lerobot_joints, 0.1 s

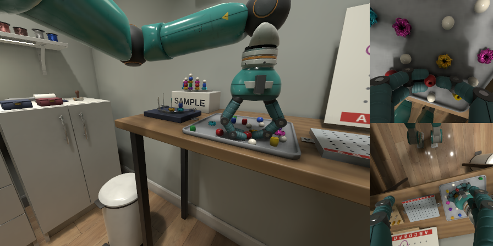R joints 144 40 -70 100 120 -98 6, 370 41 1045, 0 0 -100, 0 100 0, 126, tips 0 -75 146, 12 74 147, -12 74 147. L joints 92 66 -56 119 -95 95 14, 454 170 804, 0 0 -100, 52 -85 0, 10, tips 0 15 129, 12 -12 130, -12 -12 130. Torso joints 356. Base. Camera 157 66 924, 67 68 -28, 71 -70 0
{"right_j1.pos": 144.3, "right_j2.pos": 40.2, "right_j3.pos": -69.8, "right_j4.pos": 99.9, "right_j5.pos": 120.1, "right_j6.pos": -98.1, "right_j7.pos": 6.0, "right_grip.pos": 100, "right_thumb_x.pos": 0.0, "right_thumb_y.pos": -74.9, "right_thumb_z.pos": 145.6, "right_index_x.pos": 11.5, "right_index_y.pos": 73.6, "right_index_z.pos": 146.7, "right_middle_x.pos": -11.5, "right_middle_y.pos": 73.6, "right_middle_z.pos": 146.7, "left_j1.pos": 91.7, "left_j2.pos": 65.6, "left_j3.pos": -56.2, "left_j4.pos": 118.6, "left_j5.pos": -94.6, "left_j6.pos": 95.1, "left_j7.pos": 14.0, "left_grip.pos": 8, "left_thumb_x.pos": 0.0, "left_thumb_y.pos": 14.5, "left_thumb_z.pos": 128.6, "left_index_x.pos": 11.5, "left_index_y.pos": -12.4, "left_index_z.pos": 130.0, "left_middle_x.pos": -11.5, "left_middle_y.pos": -12.3, "left_middle_z.pos": 129.9, "t1.pos": 356.1, "forward.pos": 0.0, "left.pos": 0.0, "turn_left.pos": 0.0}

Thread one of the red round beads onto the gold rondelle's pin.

{"right_j1.pos": 144.3, "right_j2.pos": 40.1, "right_j3.pos": -69.8, "right_j4.pos": 99.9, "right_j5.pos": 120.1, "right_j6.pos": -98.1, "right_j7.pos": 6.0, "right_grip.pos": 100, "right_thumb_x.pos": 0.0, "right_thumb_y.pos": -74.9, "right_thumb_z.pos": 145.6, "right_index_x.pos": 11.5, "right_index_y.pos": 73.6, "right_index_z.pos": 146.8, "right_middle_x.pos": -11.5, "right_middle_y.pos": 73.6, "right_middle_z.pos": 146.8, "left_j1.pos": 92.5, "left_j2.pos": 68.5, "left_j3.pos": -54.1, "left_j4.pos": 119.2, "left_j5.pos": -91.7, "left_j6.pos": 96.4, "left_j7.pos": 18.9, "left_grip.pos": 6, "left_thumb_x.pos": 0.0, "left_thumb_y.pos": 13.0, "left_thumb_z.pos": 128.0, "left_index_x.pos": 11.5, "left_index_y.pos": -12.1, "left_index_z.pos": 129.9, "left_middle_x.pos": -11.5, "left_middle_y.pos": -11.0, "left_middle_z.pos": 129.9, "t1.pos": 356.1, "forward.pos": 0.0, "left.pos": 0.0, "turn_left.pos": 0.0}
